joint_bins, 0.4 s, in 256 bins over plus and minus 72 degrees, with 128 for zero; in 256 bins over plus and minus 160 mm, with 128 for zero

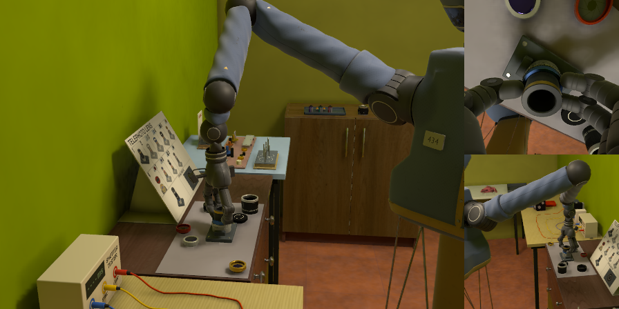R joints -34 124 17 126 -57 14 -109, 558 -455 49, -5 4 -100, -29 -96 -3, 43, tips 0 -33 159, 15 32 160, -15 32 161. Torso joints 577. Base. Camera 1377 703 670, -57 -77 -29, -80 60 -1

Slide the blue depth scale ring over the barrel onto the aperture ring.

132 128 129 128 125 131 128 93 128 122 133 128 136 136 128 135 135 129 128 128 128
